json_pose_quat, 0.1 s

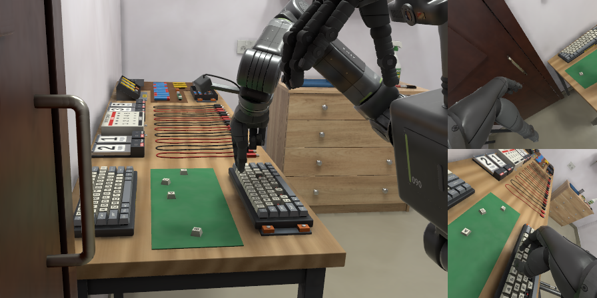R 482 -116 78, 0 9 -100, -6 -99 -9, 11, tips 15 28 124, 16 65 125, 7 43 74, -10 40 66, -21 39 60. L 462 299 320, 0 0 -100, -100 0 0, 96, tips 15 12 123, 21 -106 124, 4 -106 125, -13 -107 122, -28 -104 102. Base. Camera 678 793 387, -17 -94 -29, -99 16 4
{"right": {"position": [0.482, -0.116, 0.078], "rotation": [0.045, -0.999, 0.031, -0.001], "gripper": 0.011, "thumb": [0.015, 0.028, 0.124], "index": [0.016, 0.065, 0.125], "middle": [0.007, 0.043, 0.074], "ring": [-0.010, 0.040, 0.066], "little": [-0.021, 0.039, 0.060]}, "left": {"position": [0.462, 0.299, 0.320], "rotation": [0.001, 0.707, -0.707, 0.000], "gripper": 0.096, "thumb": [0.015, 0.012, 0.123], "index": [0.021, -0.106, 0.124], "middle": [0.004, -0.106, 0.125], "ring": [-0.013, -0.107, 0.122], "little": [-0.028, -0.104, 0.102]}, "base": [0.000, 0.000, 0.000]}

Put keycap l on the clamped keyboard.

{"right": {"position": [0.518, -0.170, 0.078], "rotation": [0.029, -0.999, 0.018, 0.001], "thumb": [0.015, 0.029, 0.124]}, "left": {"rotation": [0.001, 0.707, -0.707, -0.001]}}
